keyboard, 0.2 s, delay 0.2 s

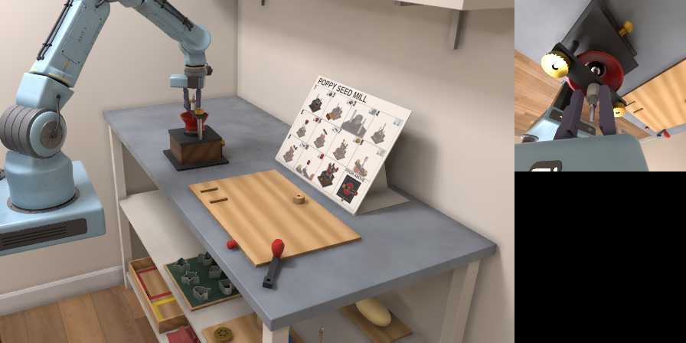R -180 460 1561, 0 100 0, 99 0 -10, 25. Camera 644, 1 40 92, 100 -2 0

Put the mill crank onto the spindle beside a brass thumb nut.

> d2 r10 s2
